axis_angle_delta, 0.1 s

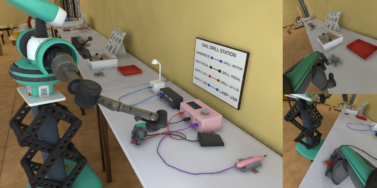R 234 -541 -1, -40 13 -91, 30 95 0, 1, tips 17 34 107, 19 56 109, 7 44 63, -10 42 56, -22 42 51. L 474 346 173, 39 -17 -91, -43 -90 -2, 16, tips 17 -25 106, 17 -69 107, 6 -43 74, -10 -40 66, -22 -39 60. Base. Camera -309 -1318 686, 55 73 -41, 79 -61 -1

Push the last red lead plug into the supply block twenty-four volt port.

right position: 0.0 0.1 0.0; rotation: -0.51 0.39 0.76 0.1; gripper: 0.0; thumb: 0.2 1.9 -1.1; index: 0.4 -1.9 -1.3; middle: 0.0 0.0 0.0; ring: 0.0 0.0 0.0; little: 0.1 0.0 0.0
left position: 0.0 0.0 0.0; gripper: 1.7; thumb: -0.1 0.1 0.1; index: 0.0 0.0 0.0; middle: 0.0 0.0 0.0; ring: 0.0 0.0 0.0; little: 0.0 0.0 0.0
base: 0.0 0.0 0.0
